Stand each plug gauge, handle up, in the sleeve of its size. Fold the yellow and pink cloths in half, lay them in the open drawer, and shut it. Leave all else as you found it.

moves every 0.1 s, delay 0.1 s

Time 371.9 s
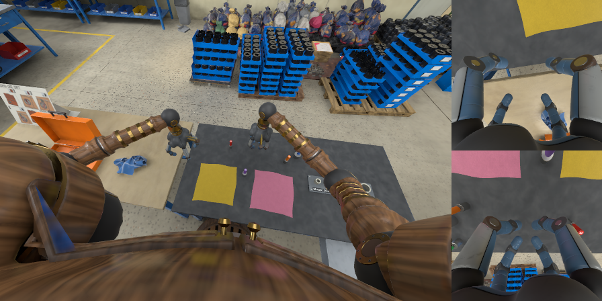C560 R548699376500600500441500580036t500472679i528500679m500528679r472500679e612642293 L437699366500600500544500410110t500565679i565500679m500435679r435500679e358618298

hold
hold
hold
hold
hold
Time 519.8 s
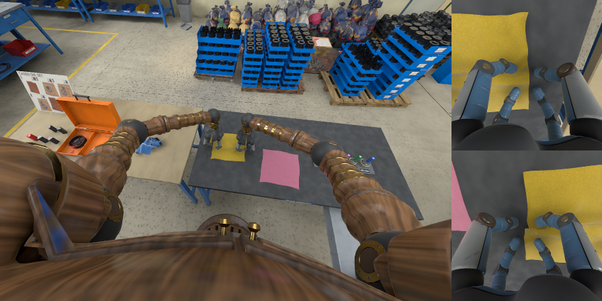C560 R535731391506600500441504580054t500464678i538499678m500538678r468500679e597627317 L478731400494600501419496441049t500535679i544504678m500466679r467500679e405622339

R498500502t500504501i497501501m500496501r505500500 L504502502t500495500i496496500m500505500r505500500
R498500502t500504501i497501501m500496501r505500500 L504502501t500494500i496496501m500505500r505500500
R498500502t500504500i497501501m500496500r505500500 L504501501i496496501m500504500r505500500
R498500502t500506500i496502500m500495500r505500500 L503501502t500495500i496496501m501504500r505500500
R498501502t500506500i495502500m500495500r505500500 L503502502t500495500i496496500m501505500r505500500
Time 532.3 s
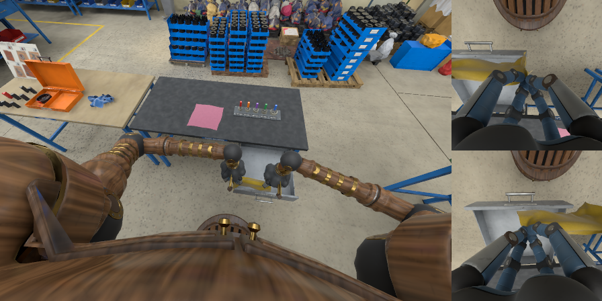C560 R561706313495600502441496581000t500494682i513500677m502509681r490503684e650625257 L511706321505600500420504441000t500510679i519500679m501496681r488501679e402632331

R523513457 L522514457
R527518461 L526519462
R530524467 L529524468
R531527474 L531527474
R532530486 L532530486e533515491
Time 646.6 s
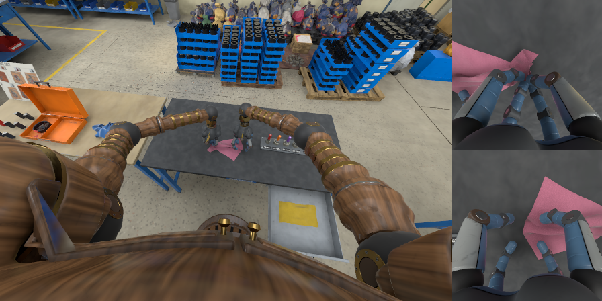C560 R529729392500596474445522580077t500451679i549500679m501548678r451500679e579616329 L475723397494600502416496445000t500512677i520502679m502497681r490502681e399622336

R501501503
R501500506m498503501
R501500507
R501499507m496506502
R500499507m496507502
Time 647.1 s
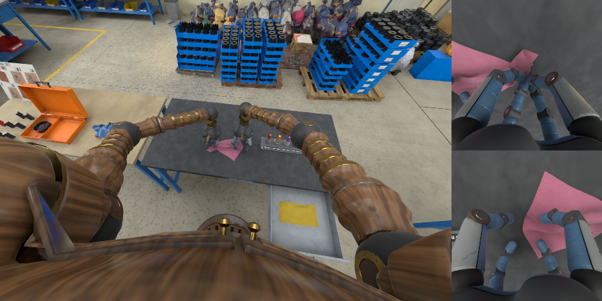C560 R529729395500596474445522580074t500451679i549500679m502544678r451500679e574616330 L475723397494600502416496445000t500512677i520502679m502497681r490502681e399622336

R501499507m496508502
R501500506m496509502
R501500504m496510503
R500498502m496511503
R501491500m496512503
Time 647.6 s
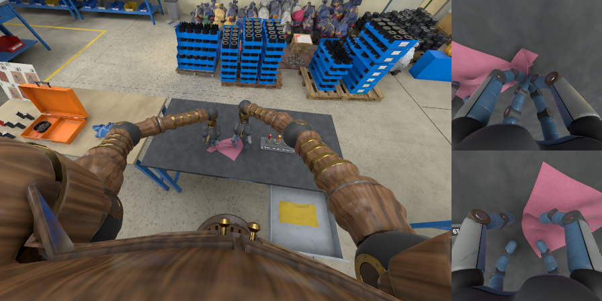C560 R529729399500596474445522580074t500451679i549500679m501545678r451500679e567615331 L475723397494600502416496445000t500512677i520502679m502497681r490502681e399622336

R502485498501500499500m497512503
R502486493504500499500m500503500
R501490487507500499500m502495499e535495498
R502492483508500498500m503493498
R502494481509500498500
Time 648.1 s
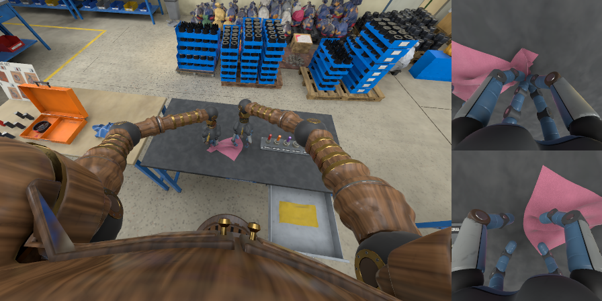C560 R529724396502598480445518582084t500451679i549500679m498554680r451500679e580612330 L475723396494600502416496445000t500512677i520502679m502497681r490502681e399622335

R501498480510500499500
R500499484508500499500
R500499489505500499500
hold
R501499498
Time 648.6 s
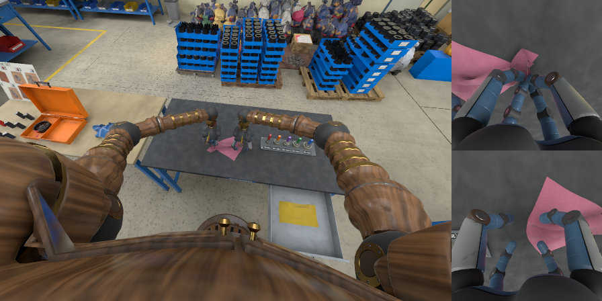C560 R529723389505600496445507583079t500451679i549500679m500549679r451500679e596612327 L475723397494600502416496445000t500512677i520502679m502497681r490502681e399622336

hold
hold
hold
R500506500502500500500t500502500i498500500m500499500r502500500
R499513501504500499500t500505500i495500500m500495500r505500500
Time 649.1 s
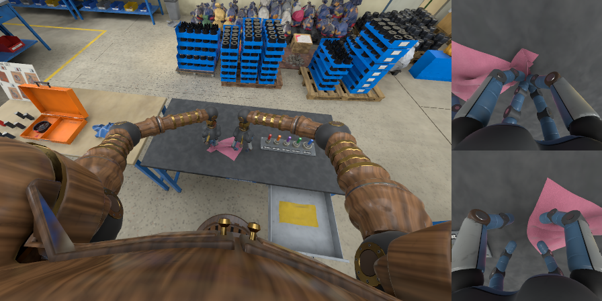C560 R529723389505600496445506583079t500451679i549500679m500549679r451500679e596612326 L475723397494600502416496445000t500512677i520502679m502497681r490502681e399622336

R499518501i495500500
R500518500t500501500i499500500m500499500r501500500e489508499
R501511499t500504498i493500498m500494498r507500498e493504500
Rt500501500i499500500m500500501r501500500e496502500
R501501498501500500500
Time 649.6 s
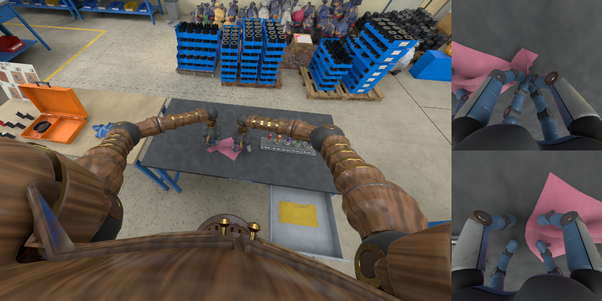C560 R529731390506600499445504584067t500457678i543500678m500543678r457500678e593615326 L475723397494600502416496445000t500512677i520502679m502497681r490502681e399622336

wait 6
Ri501500501m501502501
hold
R501502499
Ri502501501m501503501
R501501498
hold
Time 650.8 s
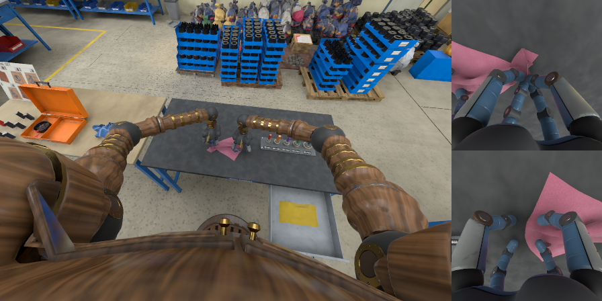C560 R529731390505600500445503584067t500456679i543500679m500543679r457500679e594615326 L475723397494600502416496445000t500512677i520502679m502497681r490502681e399622336

Rm500503501
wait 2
R499501499t500506500i495500500m500495500r506500500
R498501499t500511500i489500500m500489500r511500500
R498501499t500512500i489500500m500488500r512500500
R499502499t500512500i488501500m501488500r512500500
R499502499t500505500i493501500m501494500r506500500
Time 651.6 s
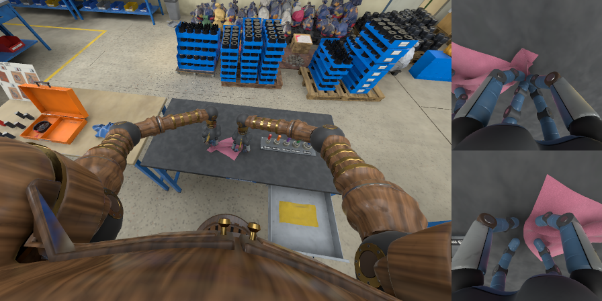C560 R528731390505600500445503584051t500466679i537499679m499536679r465500679e593615326 L475723397494600502416496445000t500512677i520502679m502497681r490502681e399622336

R499502498t500504500i495501500m501499500r505500500
R499502497t500502499i498501499m501496499r503500499
R498502497t500506497i492501496m501490496r508500496
R498502498t500510495i486501493m502484493r514500493
R498501498t500510495i485500493m502483492r515500492
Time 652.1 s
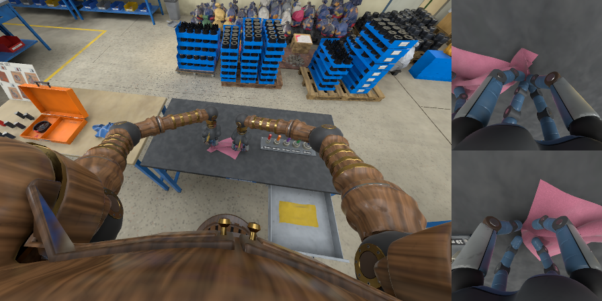C560 R527731391506600500445503584037t500474678i528500678m498530679r474500678e592616326 L475723397494600502416496445000t500512677i520502679m502497681r490502681e399622336

R499499499t500508497i488500495m501488494r512500494
R499499499t500503499i495500498m500494498r505500498
Rt500500501i500500501m500500501r500500501
Rt500498502i503500503m500503503r496500504
Rt500496502i506500503m500505503r494500504
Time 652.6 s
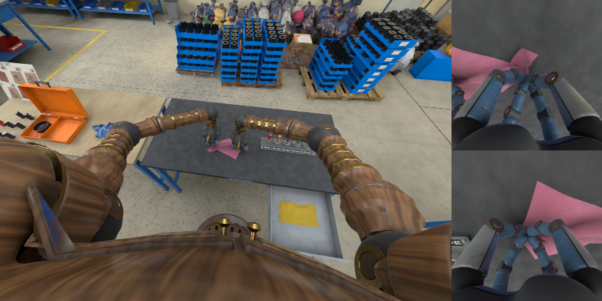C560 R526732390506600500445504584012t500484674i515500672m500515672r488500672e591616326 L475723397494600502416496445000t500512677i520502679m502497681r490502681e399622336

Rt500490504i511500506m500511506r486500506
Rm500510505r488500505
hold
Rt500498501i506500503m500505503
R500499498t500497501i509500503m500508503r496500501
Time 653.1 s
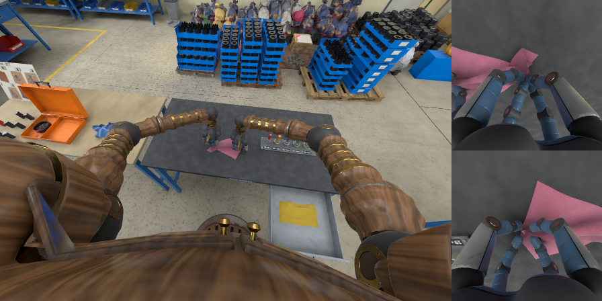C560 R526731391506600500445504584030t500474678i523500677m500523677r474500679e591616326 L475723397494600502416496445000t500512677i520502679m502497681r490502681e399622336

R500497499t500491500i517500502m500515502r491500500
R500495499t500486500i524500502m500523501r486500500
R500494499t500488500i521500501m500520500r487500500
R501494499i508500500m500508500
R501495499t500497500i499500499m500499500
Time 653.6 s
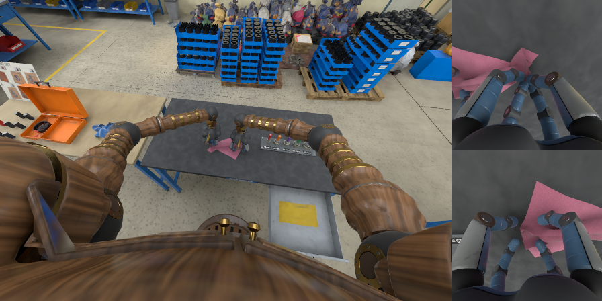C560 R526729390506600500445504584067t500459679i547500680m500546679r460500679e592615326 L475723397494600502416496445000t500512677i520502679m502497681r490502681e399622336

R501494499i495500499
R501493499
R501492499
R501493498
R502493498
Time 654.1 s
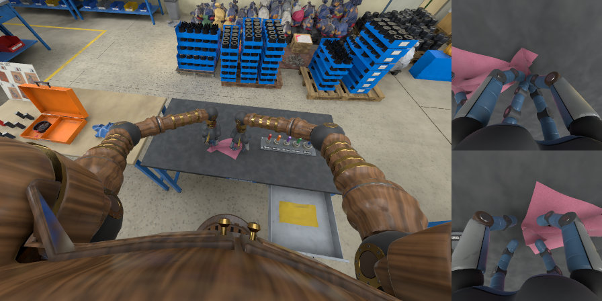C560 R526726390506600500445504584064t500458679i542500679m500542679r458500679e593614326 L475723397494600502416496445000t500512677i520502679m502497681r490502681e399622336

R502494498
R502494499
R502495499e498496503
R502496498
hold
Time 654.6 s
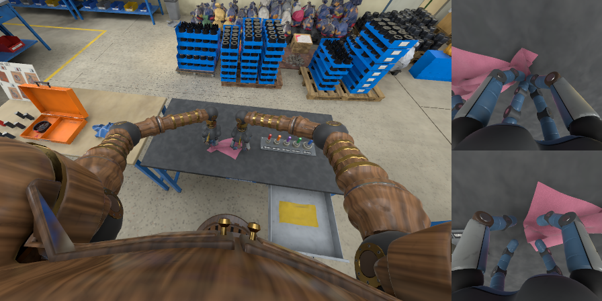C560 R526724390506600500445504584064t500458679i542500679m500542679r458500679e595612327 L475723397494600502416496445000t500512677i520502679m502497681r490502681e399622336

R501499499
hold
hold
R503500510494500501500t500497500i503500500m500503500r497500500
R505500520490500502500t500492500i508500500m500508500r492500500
R504503521490500502500
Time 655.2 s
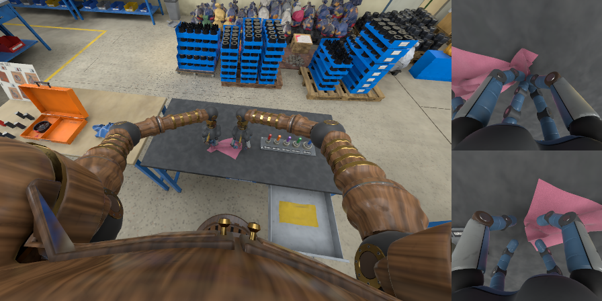C560 R527724394505600494445508583067t500457679i543500679m500543679r457500679e592612328 L475722397494600502416496445000t500512677i520502679m502497681r490502681e399622336

R503506518491500502500
R503507515493500502500
R503510509497500501500
R502513503
R501509500
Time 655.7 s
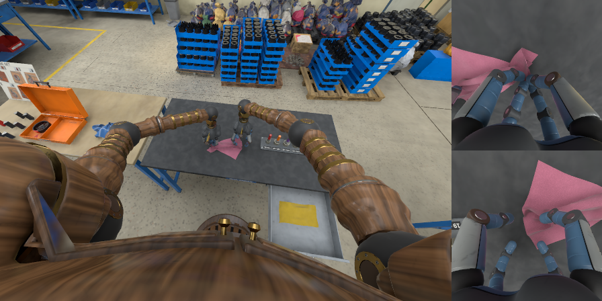C560 R529728401502598480445518582080t500450679i550500679m500550679r451500679e573614331 L475723396494600502416496445000t500512677i520502679m502497681r490502681e399622335

R502503499
R503502503
R504501508m499503501
R504501511m497506502
R504500510m496508502
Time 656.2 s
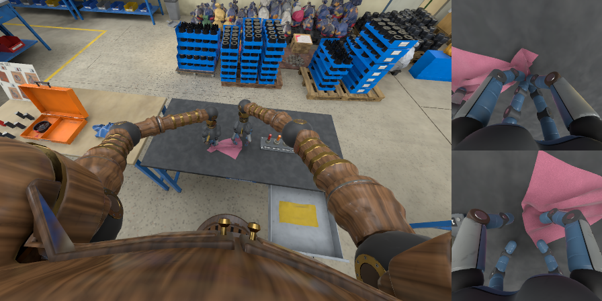C560 R529730405501598481445517582075t500450679i550500679m503545677r451500679e567615332 L475723397494600502416496445000t500512677i520502679m502497681r490502681e399622336

R504500507500500499500m495509503
R504500504m495511503
Rm494512503r498502500
Rm494514504
Rm493515504r497502500
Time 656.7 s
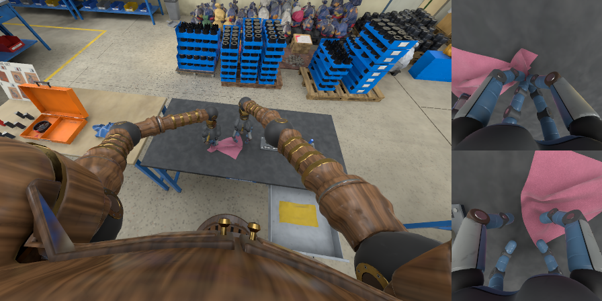C560 R530730410501598480445517581074t500450679i550500679m503544677r451500678e550614332 L475723397494600502416496445000t500512677i520502679m502497681r490502681e400622336

Rm493516504
Rm492517505r497501501
R502499495t500503500i498500500m494508504r501500501
R502496494t500505500i495500500m497502503r503500501
R502492490m498501502r504500500
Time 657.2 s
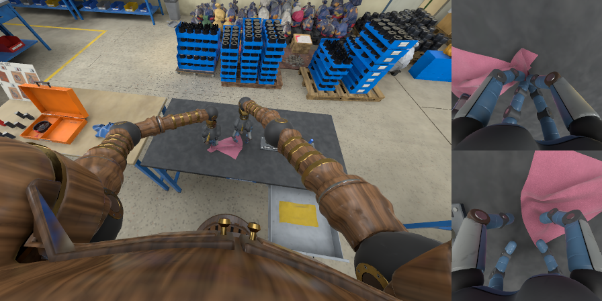C560 R530730410502598481444517581072t500452679i549500679m502543678r450500679e550613332 L475723397494600502416496445000t500512677i520502679m502497681r490502681e399622336

R503489488t500504500i495500500m499500501r505500500
R502487489501501500500t500504499i494500499m500492498r507500498
R501489487503500499500t500501500i500501500m500499499r501500500e529495500
R500494481504500499500i500500501r501500500e533496498
R500497478505500499500i501500501
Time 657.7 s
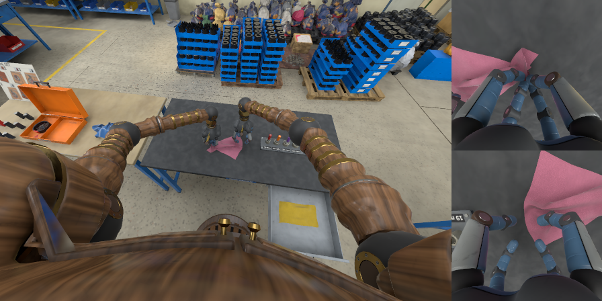C560 R530726404504599484445515582065t500457678i543500678m500542678r457500678e573612332 L475723396494600502416496445000t500512677i520502679m502497681r490502681e399622335

R500498478505500499500
R500498478506500499500
R500499477506500499500
R500499481504500499500
R500499490
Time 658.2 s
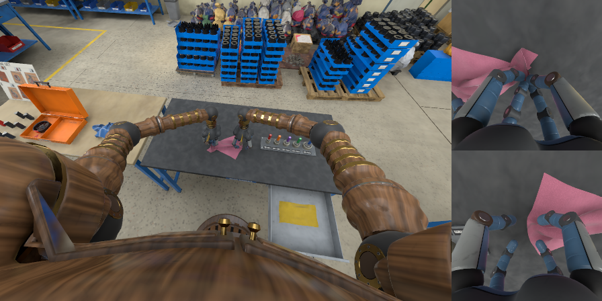C560 R530725393506600496445507583068t500456679i544500679m500544678r456500679e592612328 L475722397494600502416496445000t500512677i520502679m502497681r490502681e399622336

hold
hold
hold
R500505498
R500511498e491505500
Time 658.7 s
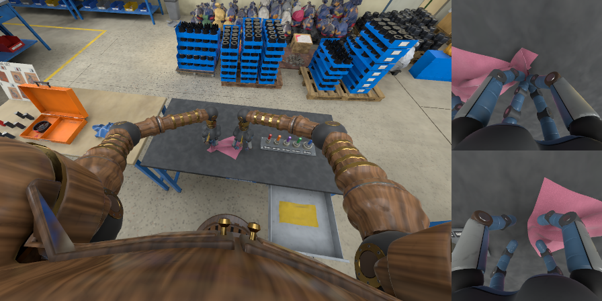C560 R530725392507600496445507584068t500456679i544500679m500544678r456500679e594612327 L475723397494600502416496445000t500512677i520502679m502497681r490502681e399622336

R500513498e490505500
R500511499
R500506499
hold
Rm500501501
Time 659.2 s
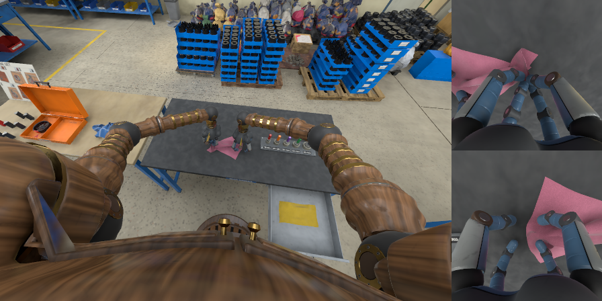C560 R529731391506600496445507584067t500456679i544500679m500543678r456500679e591615327 L475723397494600502416496445000t500512677i520502679m502497681r490502681e399622336

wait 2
Rm500501501
R501501499m500501502
hold
R501500498
Rm500503502
Rm501503501
R501502498
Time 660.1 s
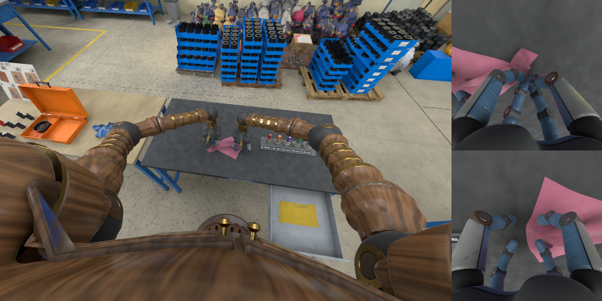C560 R529731392506600497445506584067t500456679i544500679m500543679r456500679e591615327 L475723397494600502416496445000t500512677i520502679m502497681r490502681e399622336

hold
R501501498
Rm501504501
hold
hold
R501502498m501504502
hold
R501503498
hold
R501503498499500500500m501505502
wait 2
R500503498t500505500i494500500m500497501r505500500
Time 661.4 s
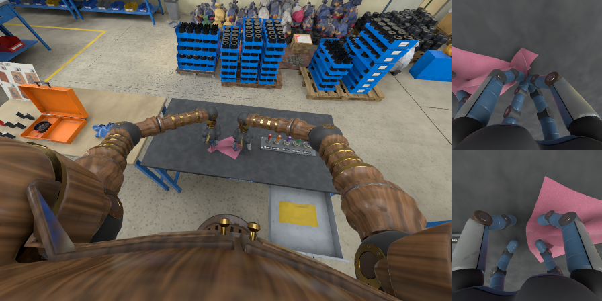C560 R529731392505600497445505584067t500456679i544500679m500542678r456500679e592615326 L475723397494600502416496445000t500512677i520502679m502497681r490502681e399622336

R499503498
R498503498m500496501
R499503498t500505500i494501499m501496500r505500500
R499503498i494501499m502496500r505500500
R498503497t500504500i495501500m502496501r505500500
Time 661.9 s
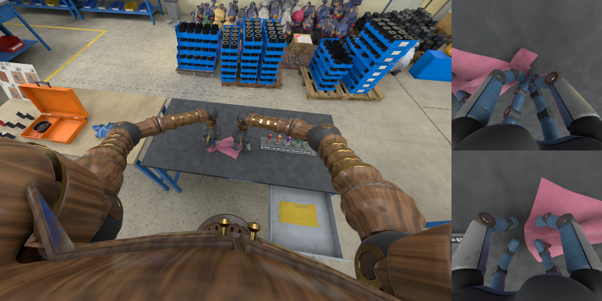C560 R528731392505600497446505584056t500463679i537500679m498538678r462500679e591615327 L475723397494600502416496445000t500512677i520502679m502497681r490502681e399622336

R498502497t500505500i495500500m502497501r505500500
R498502497i496500500m503502501r505500500
R498503497t500504500i495500500r505500500
R498503497t500505500i495500500r505500500
R498502497i496500500r505500500
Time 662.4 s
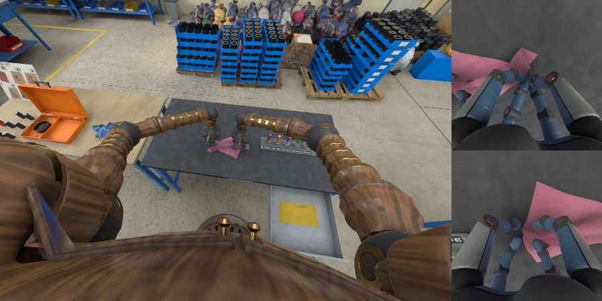C560 R527731392506600497446506584047t500469679i530500679m496535677r469500679e589615327 L475723397494600502416496445000t500512677i520502679m502497681r490502681e399622336

R498502498t500505500i495500500r505500500
R498502499t500505500i495500500r505500500
R498502499t500505500r505500500
R498503499t500505500i495502500r505500500
R498503499t500505500i495502500r506500500
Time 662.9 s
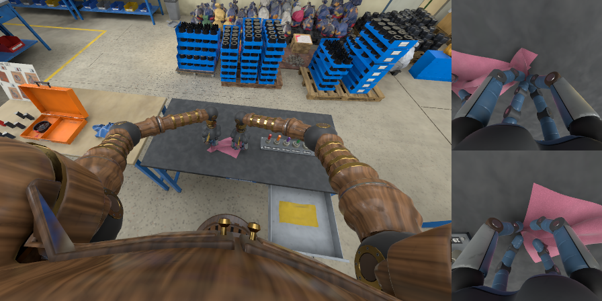C560 R526731393506600496446506584039t500477679i525498679m497535677r476500679e588616327 L475723397494600502416496445000t500512677i520502679m502497681r490502681e399622336

R498503499t500505500i495503500r506500500
R498503499t500505500i495503500r506500500
R498503500t500505500i495503500r506500500
R498503499t500505500i495503500r507500499
R498503498t500505500i495502500r501501499
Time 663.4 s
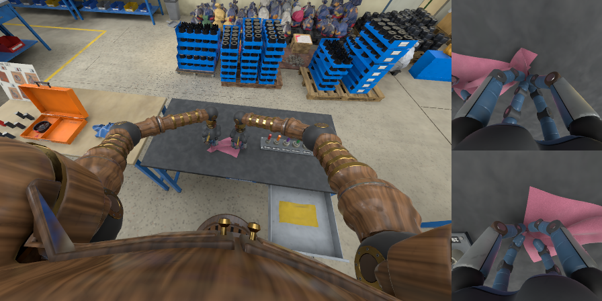C560 R525731393506600496446507584031t500484679i519499679m500535678r482498680e586616328 L475723397494600502416496445000t500512677i520502679m502497681r490502681e399622336

Rt500505500i494501500
R498503497t500505500i494501500
Rt500506500i495501500
Rt500507499i494501500
Rt500504498i494501499
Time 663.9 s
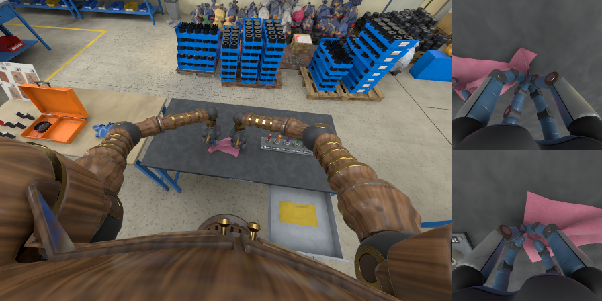C560 R524731393506600496445507584028t500489681i513499680m499536678r482500680e586616328 L475723397494600502416496445000t500512677i520502679m502497681r490502681e399622336

Rt500502498i493500500
Rt500508496i494500496m501497499r507500497
Rt500513494i487501491m501489496r514500493
Rt500518490i480501485m500481492r520500488
Rt500518489i478500485m500482492r520499487
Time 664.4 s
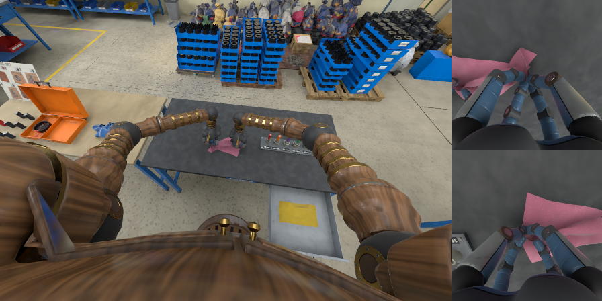C560 R524731393506600496445507583020t500493680i510502679m500532676r485502678e586616328 L475723397494600502416496445000t500512677i520502679m502497681r490502681e399622336

Rm500488495r519498488
Rt500515491i479496487m500494497
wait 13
R501501500
R501495500 L501497499
R501489500 L501495499
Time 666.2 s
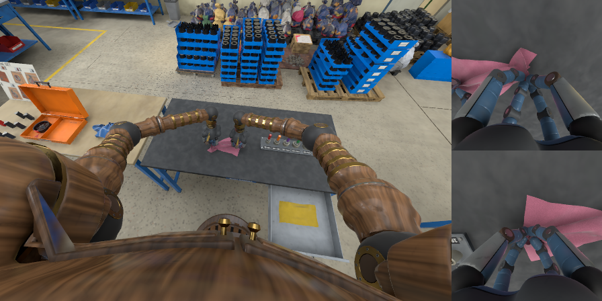C560 R524731393506600496445507583009t500495679i510504679m500524673r486503677e586616328 L475723397494600502416496445000t500512677i520502679m502497681r490502681e399622336

R500480499e504490504 L501493499
R499474498m500495498e505487505 L502492498
R500475499e504488505 L502491498
R500480498 L501492498
R501488499
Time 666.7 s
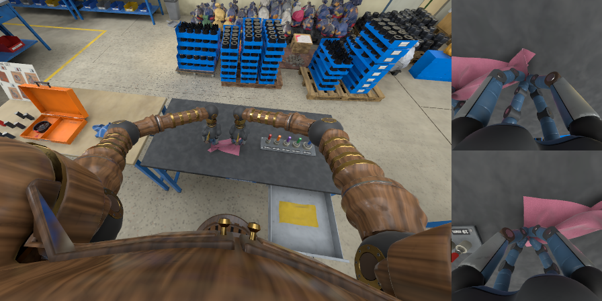C560 R523720393506600496445506584007t500496678i509505678m500522673r486504677e590610329 L475719397494600502416496445000t500512677i520502679m502497681r490502681e398620336

R500496499 L501498500
hold
hold
R501499499
hold
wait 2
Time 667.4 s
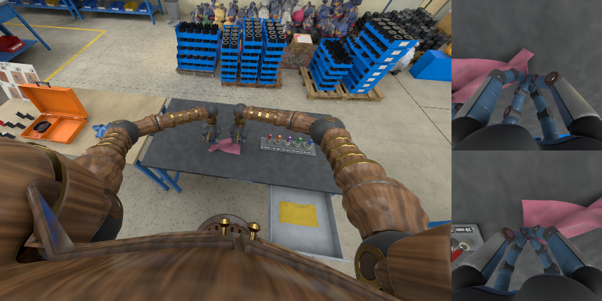C560 R523718393506600496445507584007t500496678i509505678m500522673r486504677e591609330 L476718397494600502416496445000t500512677i520502679m502497681r490502681e398620336

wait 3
R502489498501500501500 L500489499500499499500
R502477497502499503500 L500477500499498497500e494491503
R502464496502498505500 L500464501499498495500e489486503
R502457495502497506500 L499457502499497494500e487487501
R503459495502497506500 L499459502498497494500e489489501
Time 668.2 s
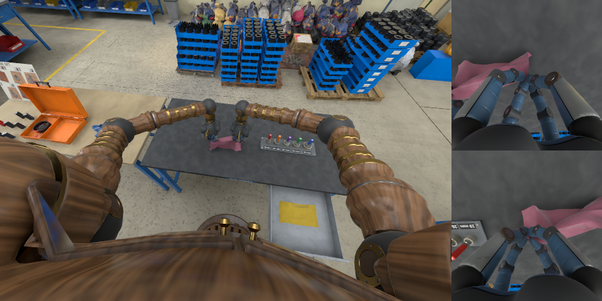C560 R523707392501600499443501582007t500496678i509505678m500522673r486504677e602604328 L475707397499600501418500443000t500512677i520502679m502497681r490502681e392615336

R503467496501498505500 L500467501498498495500e493491502
R501481497500499503500 L501481501
hold
hold
hold
